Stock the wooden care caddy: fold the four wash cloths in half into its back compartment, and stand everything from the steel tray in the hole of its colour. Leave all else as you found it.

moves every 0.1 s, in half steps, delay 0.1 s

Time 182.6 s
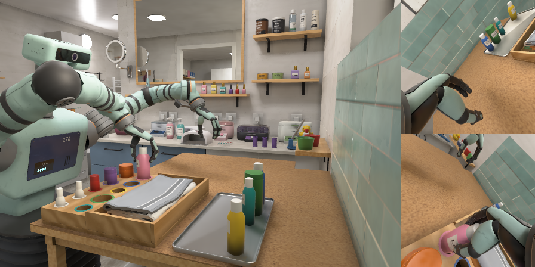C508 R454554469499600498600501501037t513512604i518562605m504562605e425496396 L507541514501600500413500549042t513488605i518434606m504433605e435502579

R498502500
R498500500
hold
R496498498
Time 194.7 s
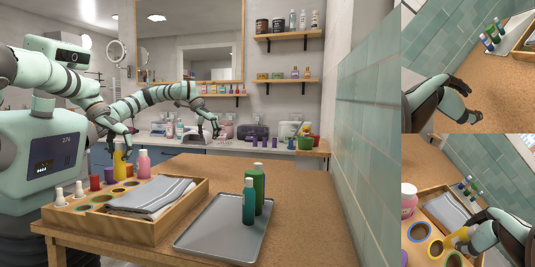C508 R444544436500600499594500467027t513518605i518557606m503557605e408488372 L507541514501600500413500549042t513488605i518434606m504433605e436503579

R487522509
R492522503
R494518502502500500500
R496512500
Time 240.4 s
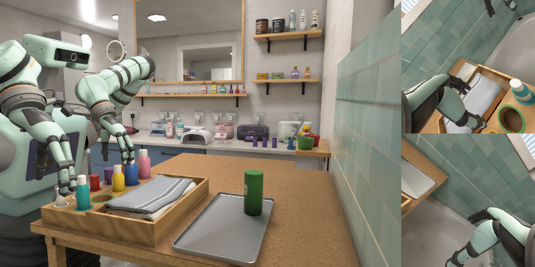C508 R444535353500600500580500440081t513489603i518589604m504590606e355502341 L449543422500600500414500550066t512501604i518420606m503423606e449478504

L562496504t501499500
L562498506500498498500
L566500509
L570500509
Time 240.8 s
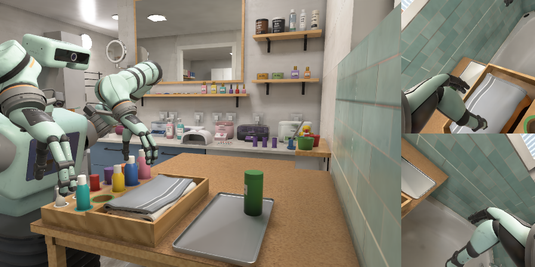C508 R443535353500600500580500440081t513489603i518589604m504590606e355502341 L464543423500600501413499550066t513500604i518421605m503421605e455483508

L570500509
L570500509
L572500509
L569500511
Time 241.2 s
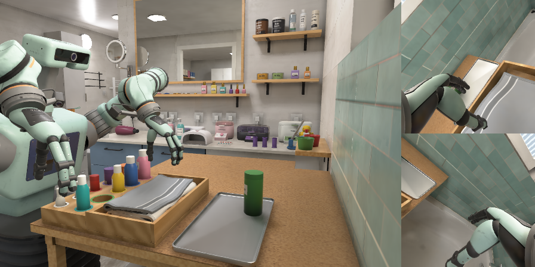C508 R444535353500600500580500440081t513489603i518589604m504590606e355502341 L480543424500600501413499550066t513500604i518421605m503421605e459489511

L569500511
L570500509498498498500
L570500509
L570500509
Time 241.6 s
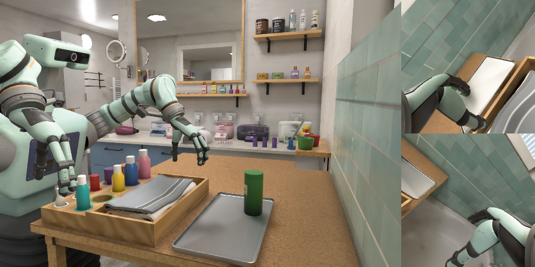C508 R443535353500600500580500440081t513489603i518589604m504590606e355502341 L496544426500600500413500549066t513500604i518421605m503421605e463495511

L568500509
L564500509
L556498506
L550500502500498500500
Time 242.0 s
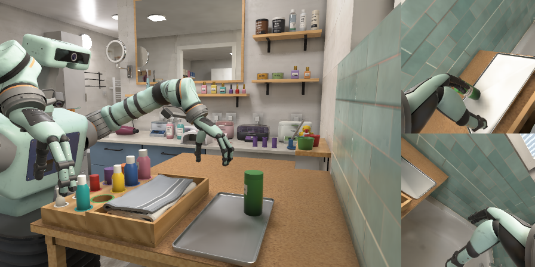C508 R444535353500600500580500440081t513489603i518589604m504590606e355502341 L511545427500600500413500549066t513500604i518421605m503421605e466501509

L544500497
L543500493
L543500489
L543500487
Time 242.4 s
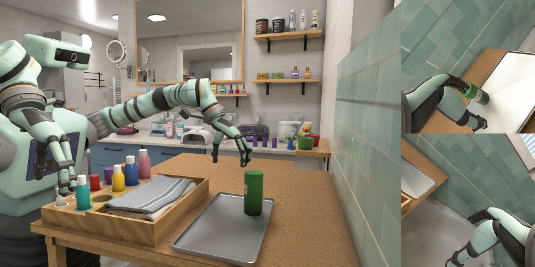C508 R443535353500600500580500440081t513489603i518589604m504590606e355502341 L522545426499600501413499548066t513500604i518421605m503421605e466506502

L541498487
L539500489
L535502489
L527506490
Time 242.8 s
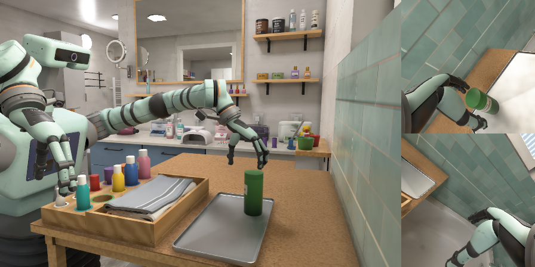C508 R444535353500600500580500440081t513489603i518589604m504590606e355502341 L531546422499600501413499548066t513500604i518421605m503421605e463512488

L514516497
L502522502
L498524504
L496524506
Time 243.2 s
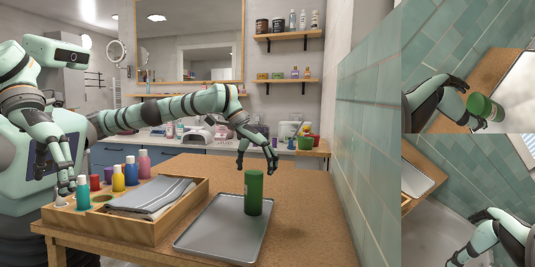C508 R443535353500600500580500440081t513489603i518589604m504590606e355502341 L535550421500600501412499548066t513500604i518421605m503421605e461517482

L494520506
L494512506
L494504504
hold
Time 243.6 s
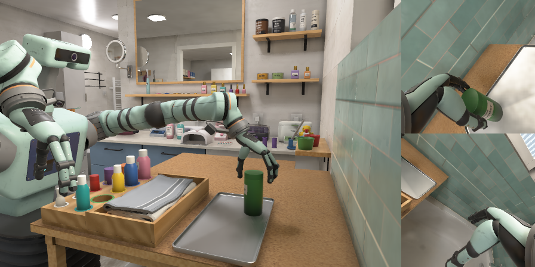C508 R444535353500600500580500440081t513489603i518589604m504590606e355502341 L535554421500600501412500548066t513500604i518421605m503421605e462518485

hold
L496498506
hold
Lt500495500i500506500m500505500
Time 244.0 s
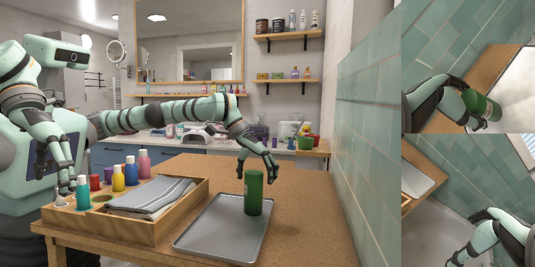C508 R443535353500600500580500440081t513489603i518589604m504590606e355502341 L535555421500600500412500548066t513500604i518421605m503421605e462518485

L494496506
Lt500495500i500506500m500505500
Lt499495500i500506500m500505500
Lt499495500i500506500m500505500
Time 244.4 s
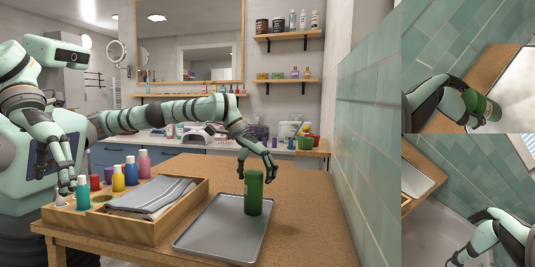C508 R443535353500600500580500440081t513489603i518589604m504590606e355502341 L535554421500600500412500548054t513495605i518428605m503427605e463518485

L494498506t500495500i500505500m500505500
Lt500496500i500505500m500505500
Lt500496500i500505500m500505500
Lt500501500i500502500m500505500
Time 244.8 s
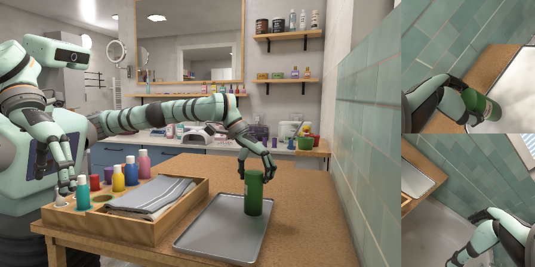C508 R443535353500600500580500440081t513489603i518589604m504590606e355502341 L535554421500600500412500548045t513491605i518434605m503433605e463518486

Li500499500m500505500
Lm500505500
Lt500493500i500504500m500501500
Lt501485499i500509499m500502499
Lt501478497i500513498m500504498
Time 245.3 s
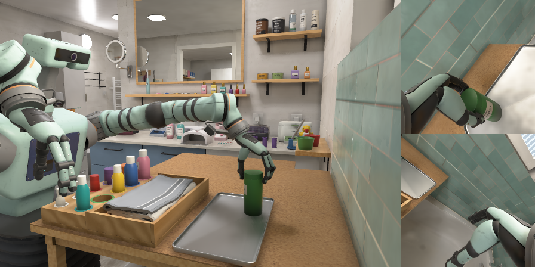C508 R443535353500600500580500440081t513489603i518589604m504590606e355502341 L535554421500600500412500548044t513491605i518434605m503436606e463518486

Lm500506498
Lt501480496i499514497m500508498
hold
Li499514498
L496496506i499513498
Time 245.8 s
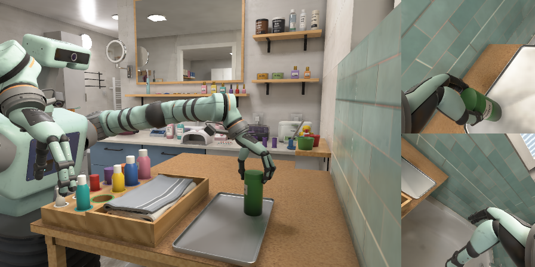C508 R444535353500600500580500440081t513489603i518589604m504590606e355502341 L535555421500600500412500548041t512489604i518435605m503436605e463518486

hold
hold
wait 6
L494488506
L492480505
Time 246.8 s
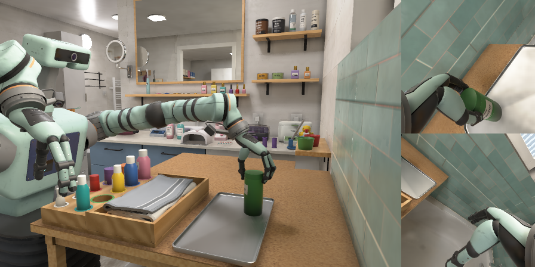C508 R444535353500600500580500440081t513489603i518589604m504590606e355502341 L535554421500600501412500548041t512489604i518435605m503436605e463517486

L487472507
L483466507
L479464509498500500500
L475464508e502474524
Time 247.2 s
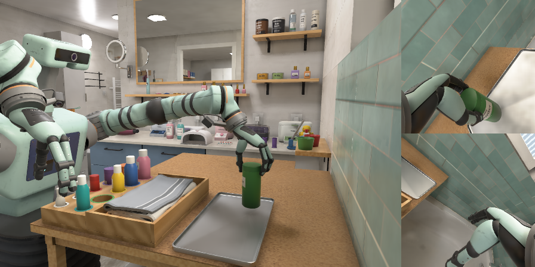C508 R443535353500600500580500440081t513489603i518589604m504590606e355502341 L532548421500600500412500548041t512489604i518435605m503436605e464513489

L469464510e502470526
L461464511e504472530
L455464511e500468532
L451464510
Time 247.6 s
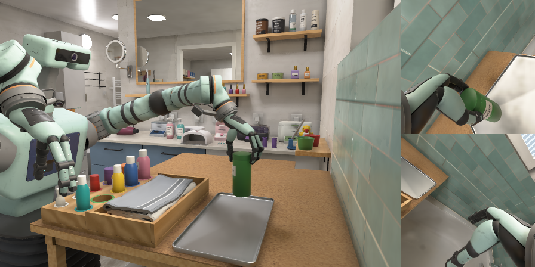C508 R444535353500600500580500440081t513489603i518589604m504590606e355502341 L525541423501600500412501548041t512489604i518435605m503436605e464505498

L449466508
L448470504
L444478500
L438484496
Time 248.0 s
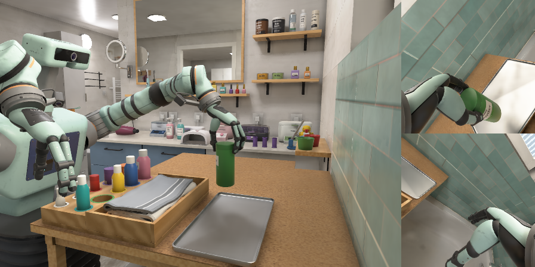C508 R444535353500600500580500440081t513489603i518589604m504590606e355502341 L513535423500600499412501548041t512489604i518435605m503436605e463498504

L430490491
L423494486500502500500
L419494484
L417496484
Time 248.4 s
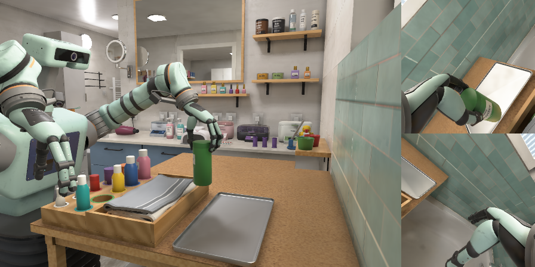C508 R443535353500600500580500440081t513489603i518589604m504590606e355502341 L497534420501600499413501549041t512489604i518435605m503436605e461493506

L417496484
L417496484e477472484
L419496484500502502500
L419494486
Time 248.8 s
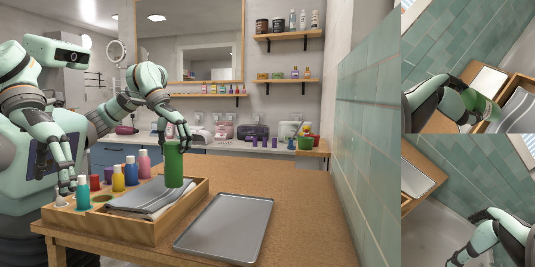C508 R443535353500600500580500440081t513489603i518589604m504590606e355502341 L479535416501600499413501550041t512489604i518435605m503436605e456486503

L419496490
L420496496
L423496508
L427498517502502500500
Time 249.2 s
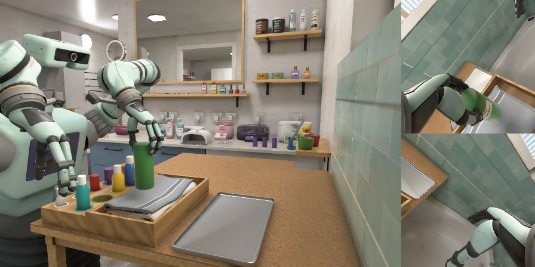C508 R443535353500600500580500440081t513489603i518589604m504590606e355502341 L462535414501600499413501550041t512489604i518435605m503436605e450480501

L430498521
L430498523500502502500
L436498523
L442498522
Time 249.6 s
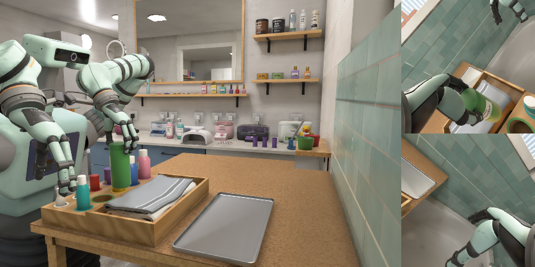C508 R443535353500600500580500440081t513489603i518589604m504590606e355502341 L447535419500600499414501551041t512489604i518435605m503436605e445475502

L453500517
L461504513500502500500
L469512512
L477516510
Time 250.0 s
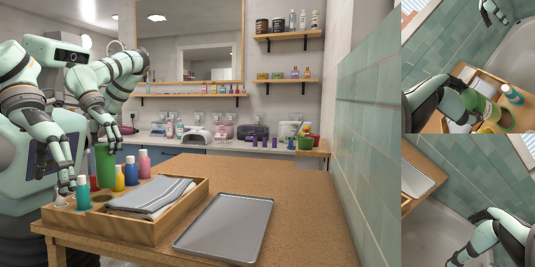C508 R443535353500600500580500440081t513489603i518589604m504590606e355502341 L438537422501600499414501552041t512489604i518435605m503436605e442472502

L485520507
L492522505
L496518504
L498510502
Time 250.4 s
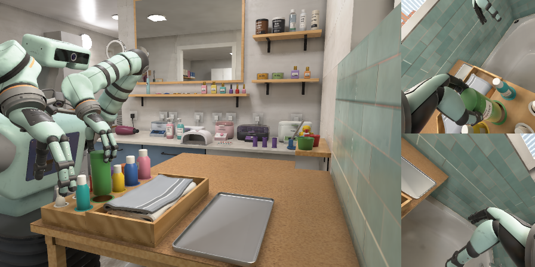C508 R444535353500600500580500440081t513489603i518589604m504590606e355502341 L436542422500600500414501552041t512489604i518435605m503436605e442472500

L500502502
hold
L498496504
hold
hold
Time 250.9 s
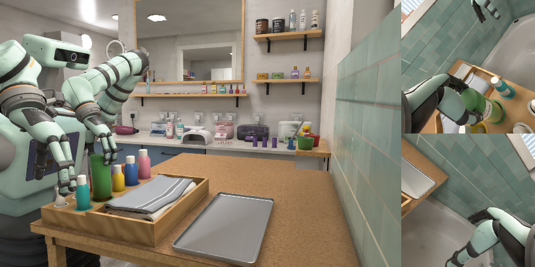C508 R443535353500600500580500440081t513489603i518589604m504590606e355502341 L436543422500600500414501552041t512489604i518435605m503436605e442473500

hold
L500498500
L500500500
L500502500
L498504502
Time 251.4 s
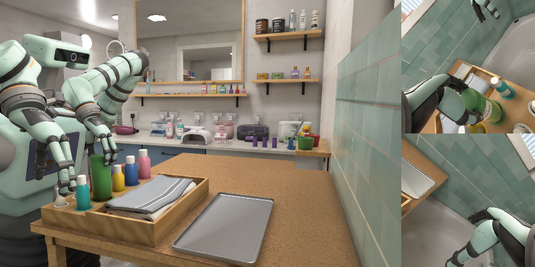C508 R443535353500600500580500440081t513489603i518589604m504590606e355502341 L436544422500600500414501552041t512489604i518435605m503436605e442473499

L498504504
L498504504
L498504502
L498506502
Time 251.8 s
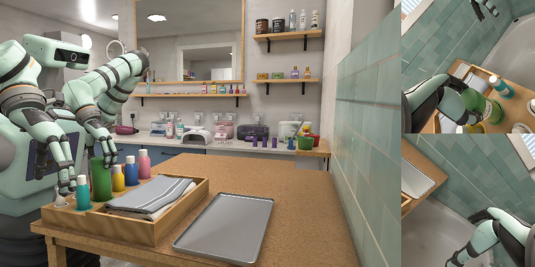C508 R443535353500600500580500440081t513489603i518589604m504590606e355502341 L436546422500600500414501552041t512489604i518435605m503436605e442473498

L500510502
L500512502t500480497m501507499
L498512504
L498512504
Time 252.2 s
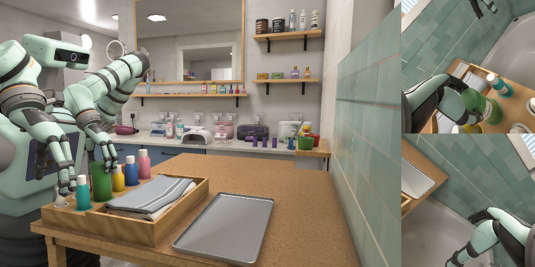C508 R444535353500600500580500440081t513489603i518589604m504590606e355502341 L436549422500600500414501552041t512489604i518435605m503436605e443475497

L498510504
L498510502
L500508502
L500504502
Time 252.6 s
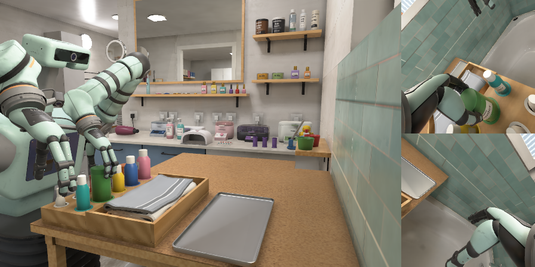C508 R443535353500600500580500440081t513489603i518589604m504590606e355502341 L436552422500600500414501552041t511489604i518435605m503436606e444476496

L498502504
L498500504
hold
hold
